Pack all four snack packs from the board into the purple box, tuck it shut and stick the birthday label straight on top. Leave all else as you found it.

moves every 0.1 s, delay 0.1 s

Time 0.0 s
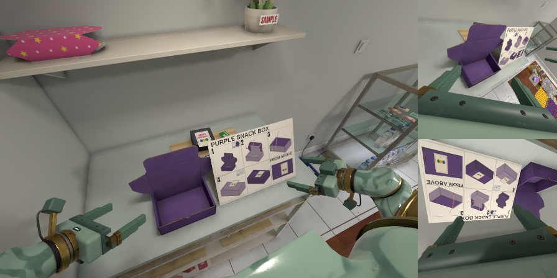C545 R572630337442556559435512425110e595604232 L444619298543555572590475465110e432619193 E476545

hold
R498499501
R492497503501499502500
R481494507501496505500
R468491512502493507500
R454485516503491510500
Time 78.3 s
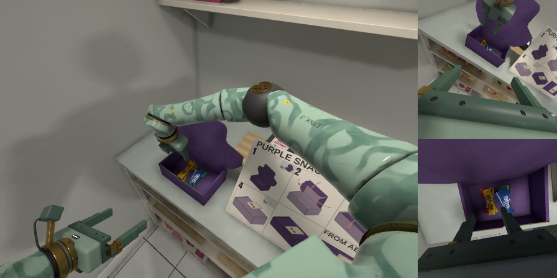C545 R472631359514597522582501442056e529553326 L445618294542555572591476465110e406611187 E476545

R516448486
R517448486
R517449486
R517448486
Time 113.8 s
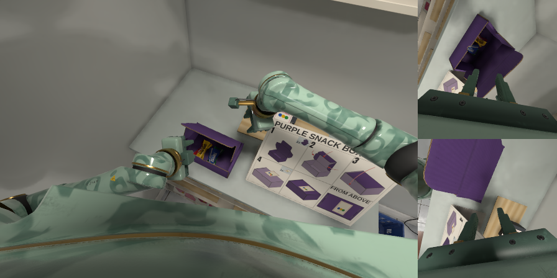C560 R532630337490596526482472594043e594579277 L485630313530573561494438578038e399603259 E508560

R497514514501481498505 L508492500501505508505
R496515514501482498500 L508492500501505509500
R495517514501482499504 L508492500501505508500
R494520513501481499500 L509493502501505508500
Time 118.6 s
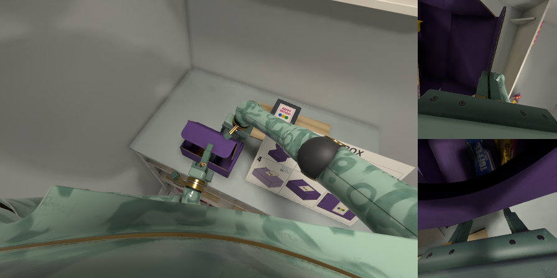C560 R521674351480597516415475546068e556586284 L500642323535479591490402482002e423610263 E508560

L502505505515498492500
L502505505513498493500
L501504504510499494540
hold
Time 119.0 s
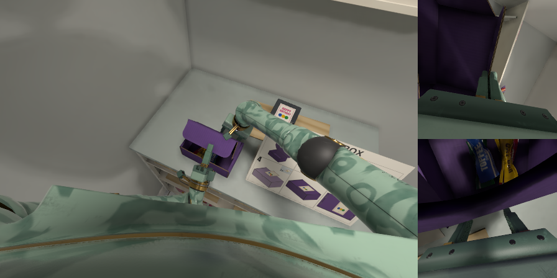C560 R521674351480597516415475546068e556586284 L501645324531455584478411460002e442612261 E508560

L500500501
hold
L499501501497498501500
L500504502491499505500
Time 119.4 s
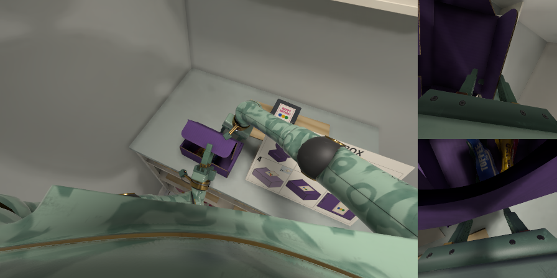C560 R521674351480597516415475546068e556586284 L501645325530451582476413456042e449611261 E508560

L500507501485500508500
L500508499483500509500
L500509498483500509505e465497506
L500509498483501509500e470495507
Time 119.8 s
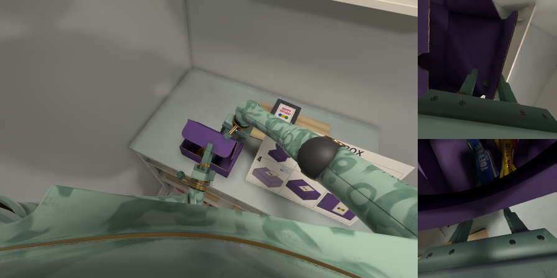C560 R521674351480597516415475546068e556586284 L501647325532469589485405472042e435612261 E508560

L499509498483501509505
L499510498483500509500
L499511497483500510505
L499511496483501509500
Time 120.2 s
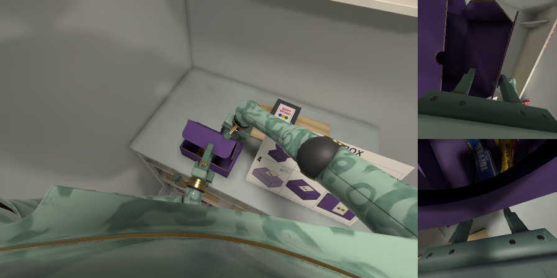C560 R521674351480597516415475546068e556586284 L501651324535496594498400496054e423610263 E508560

L498510496483501509504
L498510496483500509500
L498510496483500510504
L497509495483500510500
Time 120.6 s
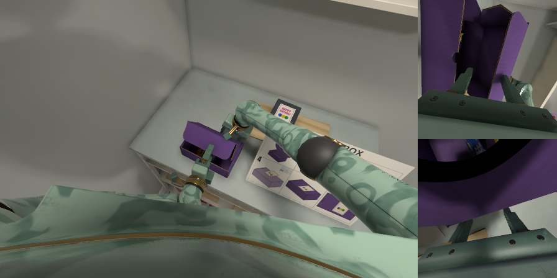C560 R521674351480597516415475546068e556586284 L500655322534523591511403520063e417609263 E508560

L497508496483500509504e495497507
L497510496483499509500e498497508
L497512495484499509500
L496516494487500507500
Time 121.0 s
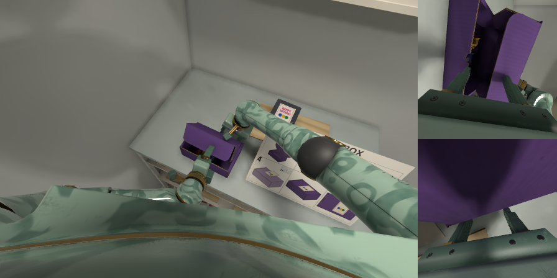C560 R521674351480597515415475546068e556586284 L499659320530548582523413543072e414607265 E508560

R500500500 L496520494491500505500
L496522495
L498522497
L498523499
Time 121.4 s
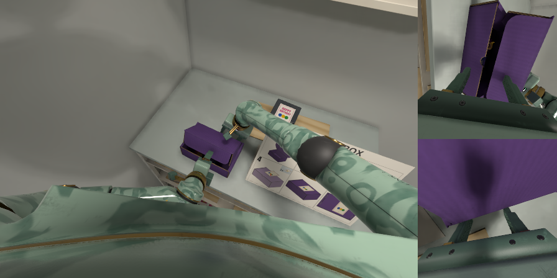C560 R521674352480597516415475546068e556586284 L497666317526560575529421553072e415608265 E508560

L499522500
L500522501
L500519502
L500511502
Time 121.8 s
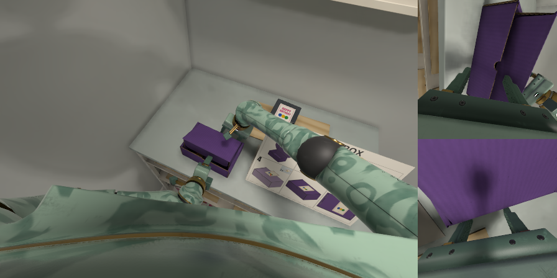C560 R521674352480597516415475546068e556586284 L497675316526560575529421553072e418609264 E508560

hold
hold
L497499497
L494494491499499501493
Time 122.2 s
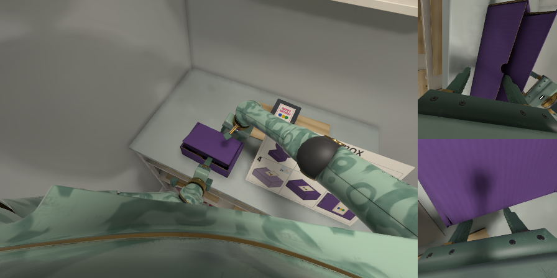C560 R521674352480597516415475546068e556586284 L497677316526561575529421554072e419609264 E508560

L493484484497500501500
L492474482495501501480e478494499
L494470491490502500500
L497470503486503500479
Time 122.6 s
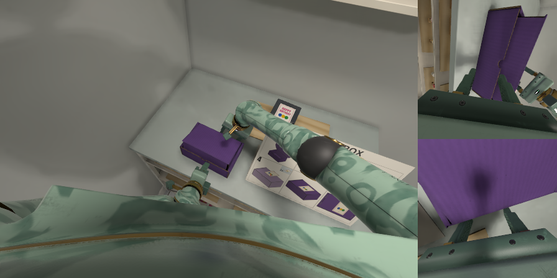C560 R521674351480597515415475546068e556586284 L494671310526564572530424557044e412608262 E508560

L499469509484504501500
L499469510484505501483
L501472510484505501500
L502475512484504501495
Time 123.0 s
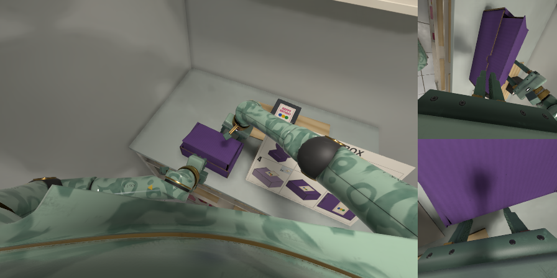C560 R521674351480597515415475546068e556586283 L493658311529578555535438570002e406602269 E508560

L505481515484504501500
L507487519483504501500
L510493521483504501500
L512496523483504501500
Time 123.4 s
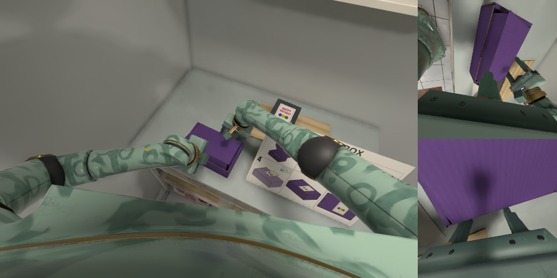C560 R521674351480597515415475546068e556586284 L495650317531589533540456580000e407597281 E508560

L513498524483504501500
L512497523485504500500
L508497514490503500500
L503498505
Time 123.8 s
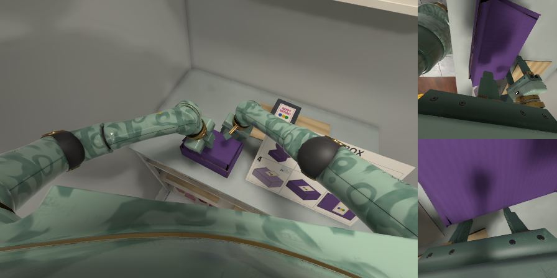C560 R521674351480597515415475546068e556586284 L500649327532594509546476586000e416591293 E508560

hold
hold
hold
hold
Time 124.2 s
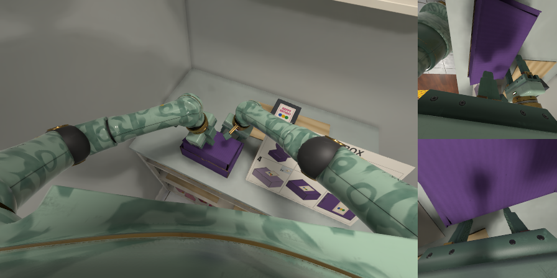C560 R521674351480597515415475546068e556586284 L501649328532595505547480586000e418590295 E508560

L500511500
L501523499
L502527499
L502527500500501500500
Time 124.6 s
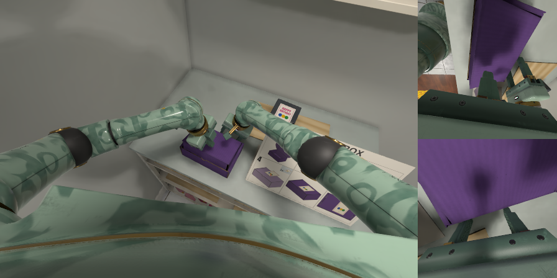C560 R521674351480597515415475546068e556586284 L501653328532595505547480586000e419592293 E508560

L502527500
L501526500
L501520500
L501513500
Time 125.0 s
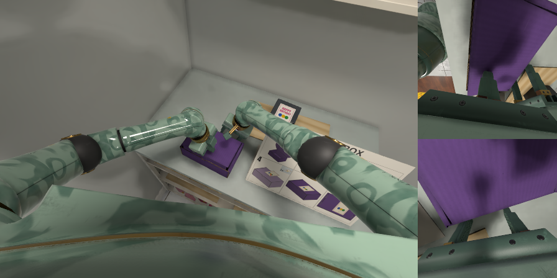C560 R521674351480597515415475546068e556586284 L502665328531595504548480586000e423595291 E508560

L500510500
L500509500
L500506500
R501497500500500501497 L500500499
